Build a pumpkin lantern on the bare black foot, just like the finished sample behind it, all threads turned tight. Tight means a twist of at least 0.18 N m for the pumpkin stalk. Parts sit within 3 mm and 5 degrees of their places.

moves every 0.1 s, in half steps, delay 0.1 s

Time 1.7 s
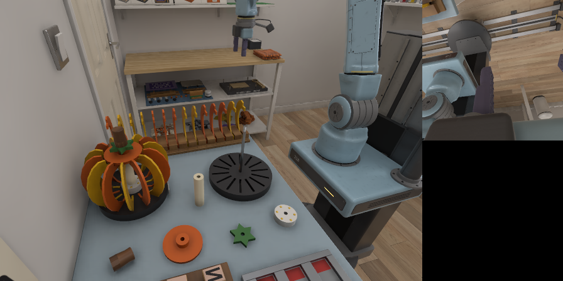C533 R530554476500600499473501596072e603485446

hold
R500494500
R500480500e500482500
R500464500e500464500
R500454500e500456500
R500452500e500458498
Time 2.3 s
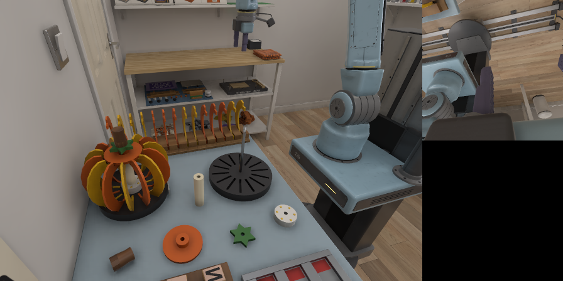C533 R530546476500600499473501596072e604479446

R500454500e500458498
R500460500e500458500
R500474500e500460504
hold
R500498500
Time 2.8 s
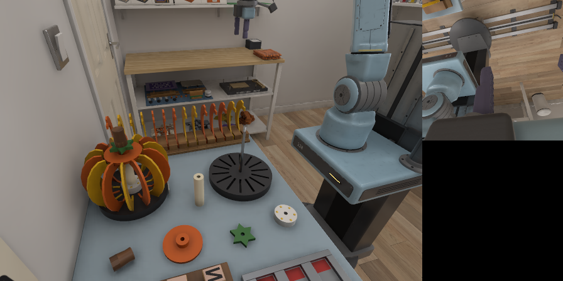C533 R530537476500600500473501596072e603470446

hold
hold
hold
R501506486500502498492
R502512464500504496500
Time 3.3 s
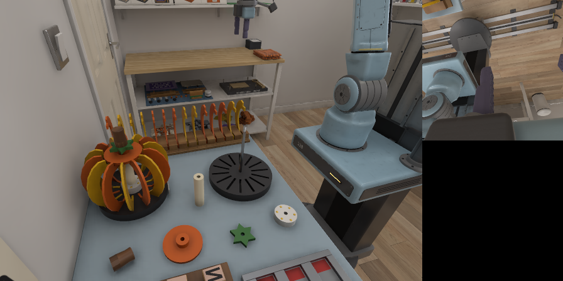C533 R530538475501600499473501596069e603469445

R504522432503506492500
R508532406503510490500
R509538388503512488500
R510540380503512486500
R510540378503512486500
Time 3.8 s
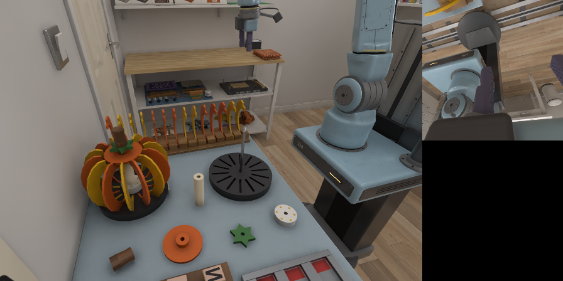C533 R532547450511599502482500598064e602468436

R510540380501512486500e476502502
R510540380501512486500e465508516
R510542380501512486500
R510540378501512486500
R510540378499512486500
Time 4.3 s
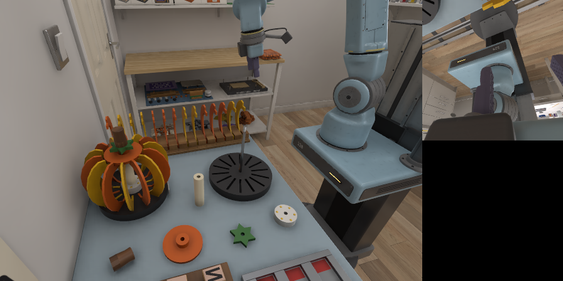C533 R535558417524597502493500600064e591470438

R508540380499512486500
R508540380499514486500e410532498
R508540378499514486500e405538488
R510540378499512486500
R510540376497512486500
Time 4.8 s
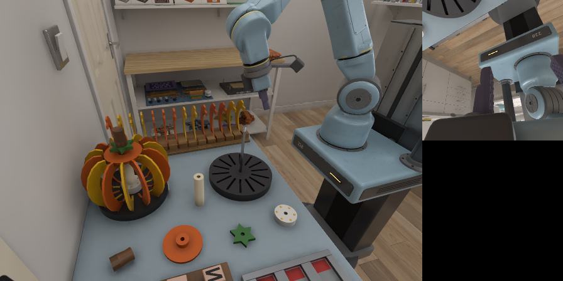C533 R537568387536593499504500600064e572477437

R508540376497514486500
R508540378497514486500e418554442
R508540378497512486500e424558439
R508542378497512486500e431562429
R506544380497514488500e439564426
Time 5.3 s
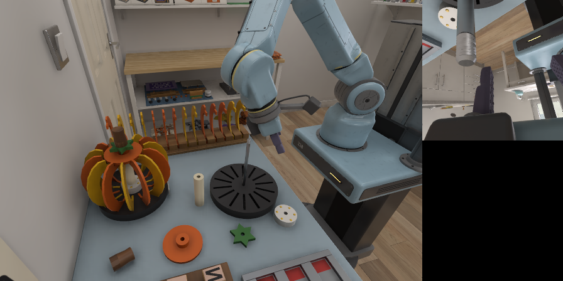C533 R540579354548588493515499599064e550490422

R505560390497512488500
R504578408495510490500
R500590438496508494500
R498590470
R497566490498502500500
